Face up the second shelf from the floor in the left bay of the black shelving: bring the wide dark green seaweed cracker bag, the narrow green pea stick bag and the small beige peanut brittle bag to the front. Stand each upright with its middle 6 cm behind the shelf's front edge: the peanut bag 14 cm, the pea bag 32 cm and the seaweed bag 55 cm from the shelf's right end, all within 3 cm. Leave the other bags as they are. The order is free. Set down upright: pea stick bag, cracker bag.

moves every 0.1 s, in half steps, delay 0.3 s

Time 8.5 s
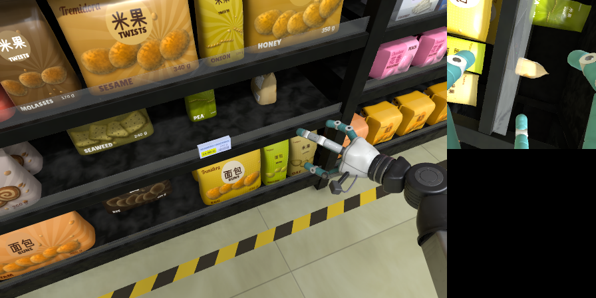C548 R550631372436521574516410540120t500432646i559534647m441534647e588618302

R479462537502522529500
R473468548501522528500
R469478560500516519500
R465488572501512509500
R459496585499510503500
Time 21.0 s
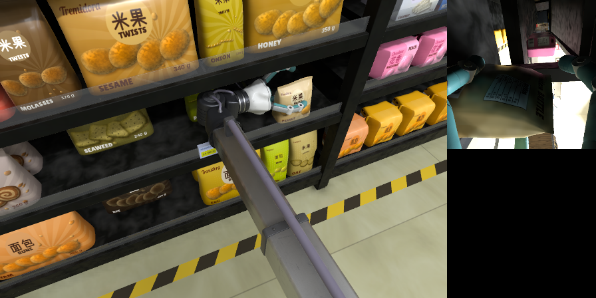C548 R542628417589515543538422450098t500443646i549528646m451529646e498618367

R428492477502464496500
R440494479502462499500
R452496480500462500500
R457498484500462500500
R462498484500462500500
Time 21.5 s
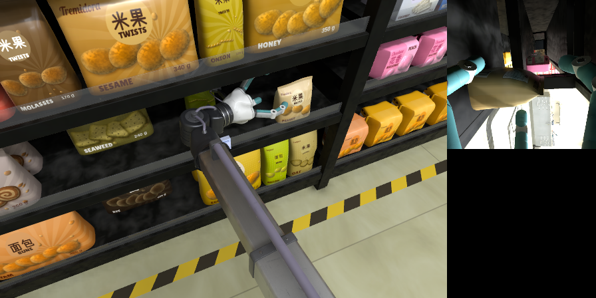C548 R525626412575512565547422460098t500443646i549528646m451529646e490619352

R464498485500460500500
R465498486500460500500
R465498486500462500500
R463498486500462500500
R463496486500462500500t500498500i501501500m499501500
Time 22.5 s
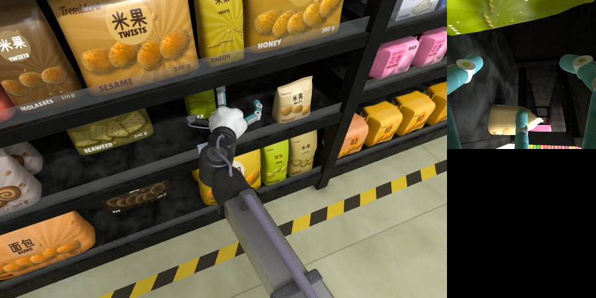C548 R501625404515510598562422499104t500439646i552530647m448530647e503618323

R451492482504462500500t500489500i510506500m490506500
R454494484503464501500t500491500i509505500m492505500
R458496486503468501500i505503500
R466496488503476501500m498501500
R477496493503484501500
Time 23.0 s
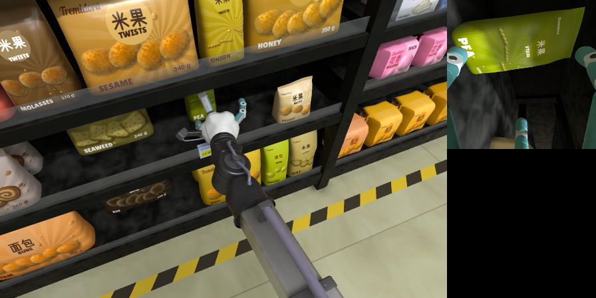C548 R487623399480507598559421518141t500422646i568539647m432539647e510618317

R485498495501488502500
R491500496500492500500
R492498495500492500500
R493498497
R493500497500492500500
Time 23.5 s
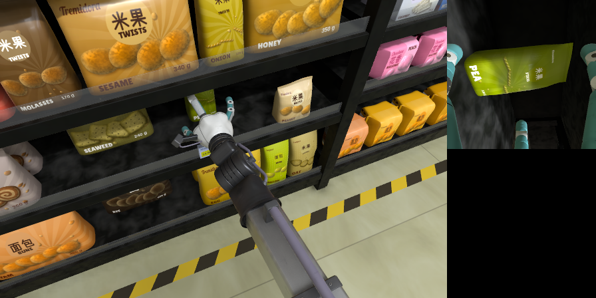C548 R480622397463505593556421526142t500418646i571541647m429541646e513619317

R493500497499492498500
R493500497500490500500
R491500496500488500500
R485498495503486501500
R476496492503478501500
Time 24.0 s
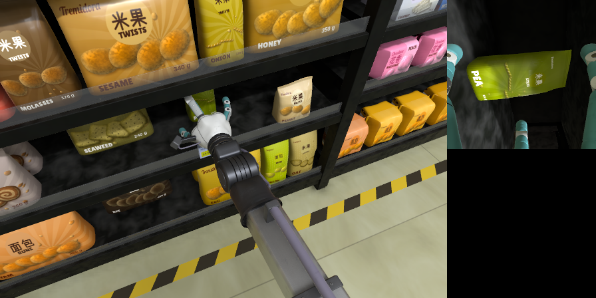C548 R478621396460505591555421529142t500418646i571541647m429541646e513618317

R463494486504468502500
R452488480507458503500
R453488478507458503500
R457492480505460504500
R458494482502460503500
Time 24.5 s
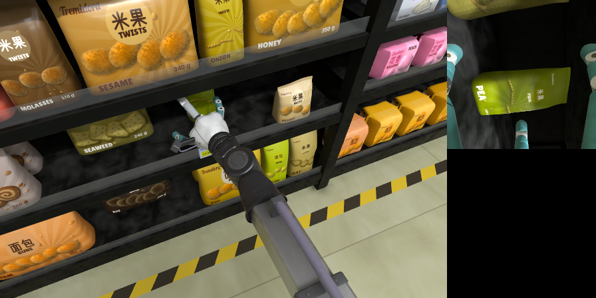C548 R472621394444505583549421538142t500418646i571541647m429541646e516618319

R458494482501462502500
R459494481501462502500
R464494485501466502500
R474498488501474502500
R483496492500484500500
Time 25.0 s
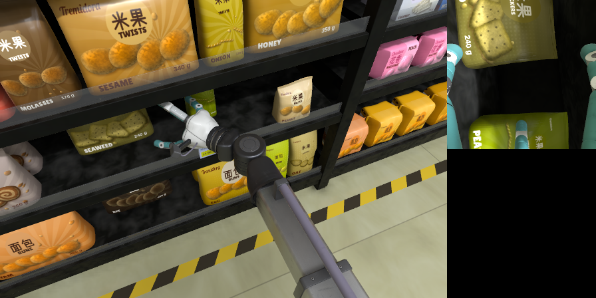C548 R459619388418501558535421551142t500418646i571541647m429541646e519619328

hold
R497498499500498500500
R500500500
hold
R496500509
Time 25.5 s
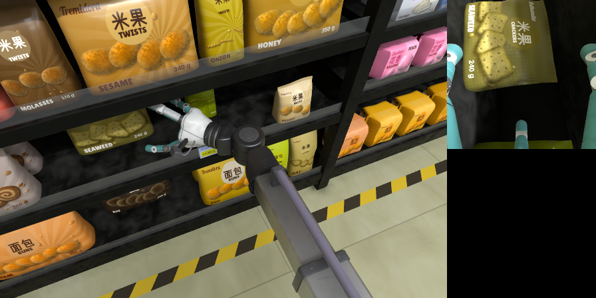C548 R454618385410499543527421555142t500418646i571541647m429541646e518619335

R489498521500498500500
R483498537500494500500
R475498551500492500500
R469498552500488500500
R464498544500484500500
R462500533500480500500
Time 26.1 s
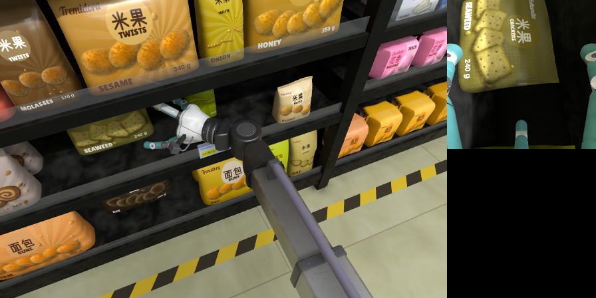C548 R452618388409499542526421555142t500418646i571541647m429541646e517619340

R459500521500476500500
R455500512500472500500
R452500507500470500500
R458500505500472500500
R470498505500478500500
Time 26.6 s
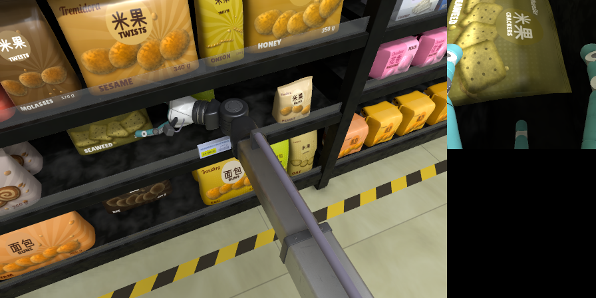C548 R442618399403499526517421559142t500418646i571541647m429541646e510619360

R482498502500486500500
hold
hold
Rt500501500
Rt500505500i497498500m504498500
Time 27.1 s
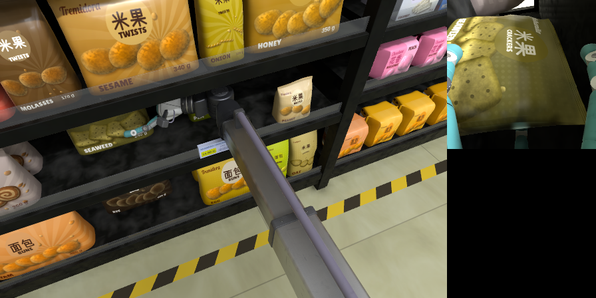C548 R432618400400499505504421561142t500418646i571541647m429541646e503619374

Rt500508500i494496500m507496500
Rt500510500i491495500m508495500
Rt500510500i491495500m508495500
Rt500508500i491495500m509495500
Rt500506500i491495500m509495500
Rt500505500i491495500m510495500
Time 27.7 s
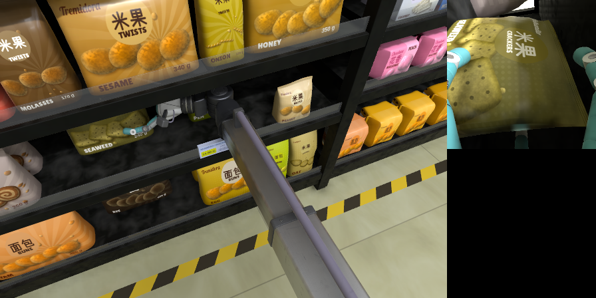C548 R432618400400499504504421561129t500428647i563536647m437536647e503619374

Rt500506500i491495500m510494500
Rt500507500i491494500m510494500
Rt500508500i491494500m510494500
Rt500509500i490494500m510494500
Rt500510500i490495500m510494500
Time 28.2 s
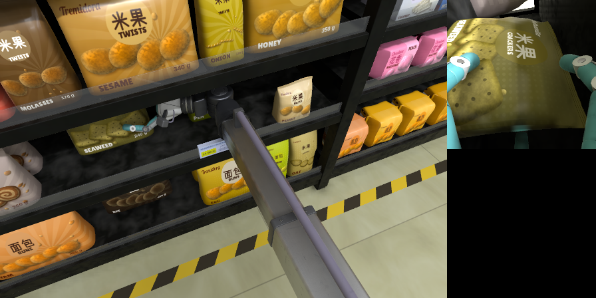C548 R432618400400499504504421561101t500438647i549529647m451528647e503619374

Rt500510500i490495500m510494500
Rt500510500i490494500m510494500
Rt500511500i495497500m511494500
Rt500512500i495497499m501500499
Rt500512500i494497499
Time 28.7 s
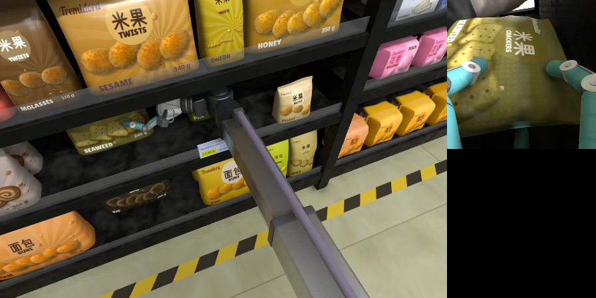C548 R432618400400499504504421561075t500448647i536521647m462522647e503619374

hold
Rt500502499i495497499m510494499
Rt500505498i491495497m516490497
Rt500509497i488493496m519489496
hold
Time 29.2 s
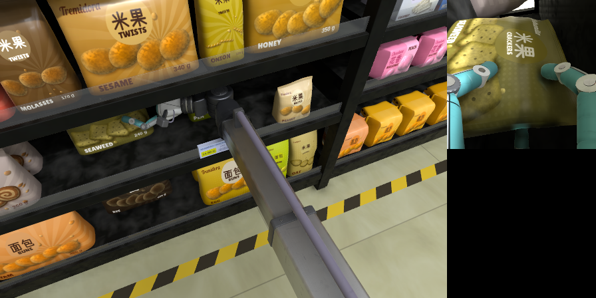C548 R432618400400499504504421561065t500459647i530518647m460523647e503619374

R500496500t500509498i490495497m513493497
R501492497499500503500t500509499m512494497
R502490496500500504500i492496498m512494497
R502490496502500506500t500509499i492496498
R502492496500500504500t500509498i492496498m511494497
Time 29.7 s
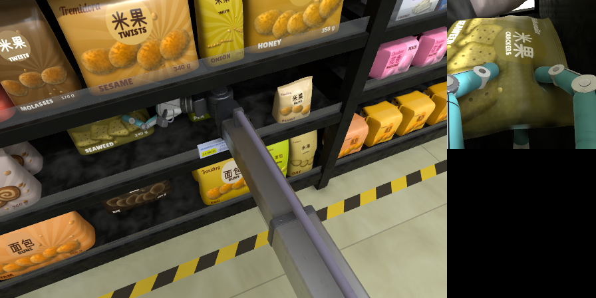C548 R432618400400499504503421561051t500461646i524513645m470516646e503618374

Rt500509498i492496497m511494497
Rt500509498i492496497m512494497
R500498500t500509498i492496497
Rt500509498i492496497
Rt500509498
Rt500507498i494498498m509496497
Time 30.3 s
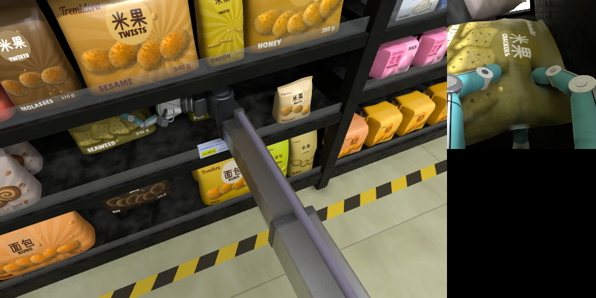C548 R432616399400496504506421561043t500464646i521511645m474514646e503618373

Rt500506499i495498499m508497498
Rt500505499i497499499m506498498
Rt500504499i498500500m504499499
Rt500503499i498500500m503499499
Ri499500500
R504498495
R515498483t500505499i497499499m506497499
R529500467501496502500t500506499i495498498m508496498
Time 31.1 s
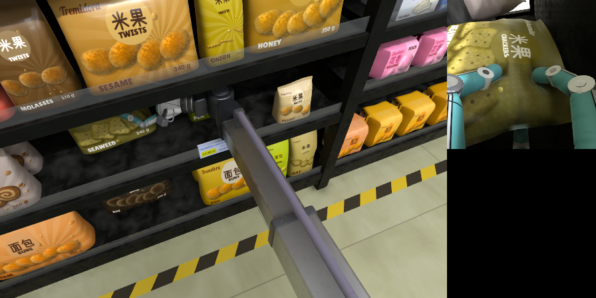C548 R432616399400496504506421561044t500465646i522512646m474514646e503618373

R543500452500494500500i494498498
R552500444500494500500i495498498m507497498
R560498448500494500500t500504499i497499499m505498499
R565500461500494500500t500503499i498500499m504498499
R573500473500494500500t500502500i499500500m503499500
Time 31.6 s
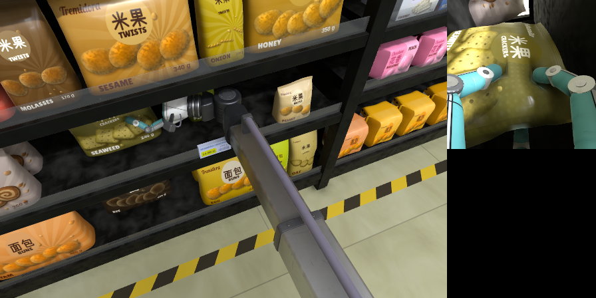C548 R438616393400496502505421561044t500465647i522512646m474514646e508619368

R574500479500494500500i499500500
R562502487500494500500t500504499i498500499m504498499
R541506491499496498500t500504499i498500499m504498499
R522510493500498496500t500503499
R508510495501500494500t500502500i500501501m502499500
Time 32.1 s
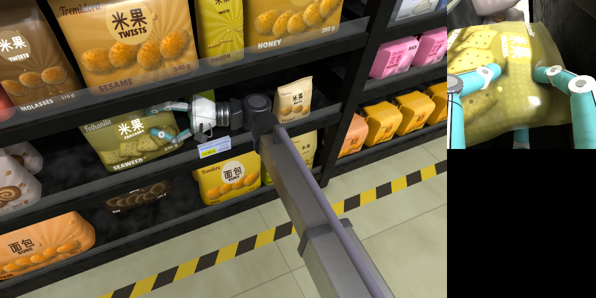C548 R456616382400496497502421561047t500463647i523512646m473515647e525618360

R503508498501500497500t500490502i512507503m491506502
Rt500476501i530518503m473516502
Rt500467499i538522499m466520499
Rt500474498i529517497m471517497
Rt500485498m485509497
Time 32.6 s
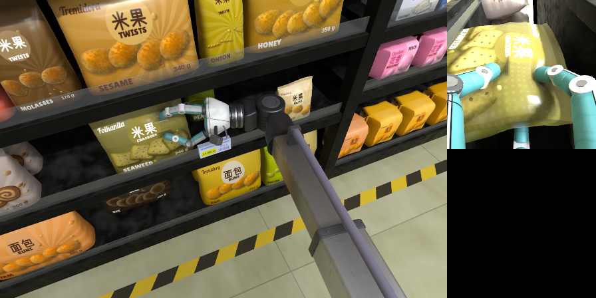C548 R462618381400499496498421562052t500461648i525514648m471517648e530618359

Rm495503498
hold
hold
Rt500501500
hold
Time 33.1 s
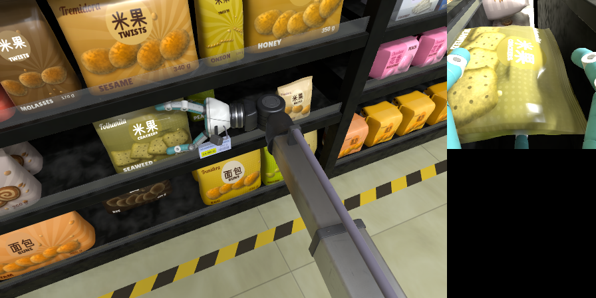C548 R462618381400499496498421562131t500426647i563536647m436537647e530618359

hold
R500500500
hold
hold
hold
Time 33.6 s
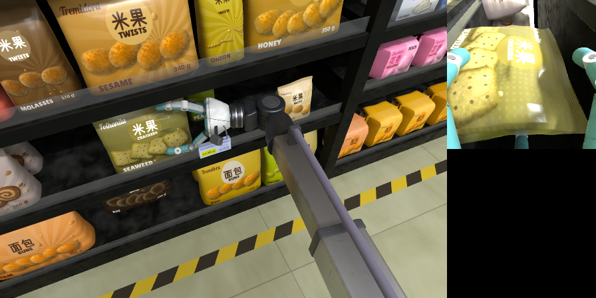C548 R462618381400499496498421562131t500426647i564537647m436537646e530618359

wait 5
R503500501
R519498500501502502500
R539498499501506502500
R564498497499510503500
R580496499497512502500t500498500i502501500m499500500
R581498508491516501500t500495500i505503500m496502500
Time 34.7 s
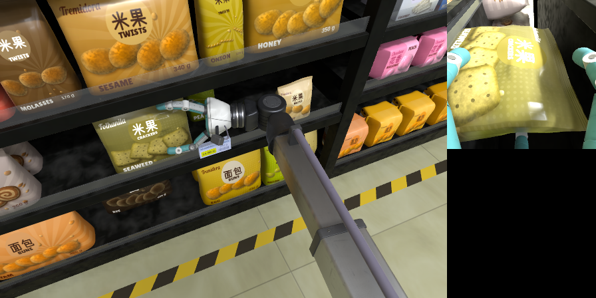C548 R464618381400499496498421561131t500426647i564537647m436537646e532618359

R571500519483522499500t500492500i507504500m493504500
R556504529476524499500
R546504535472524501500
R538506538472524504500
R533506538472524504500
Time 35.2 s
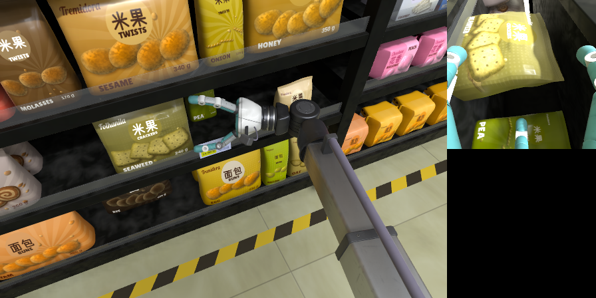C548 R483617383401498510508425566142t500421647i569540647m432539646e548619352

R528506537471524506500
R524506534472524508500
R522504531472524508500
R518504529473524510500
R514500526472524513500
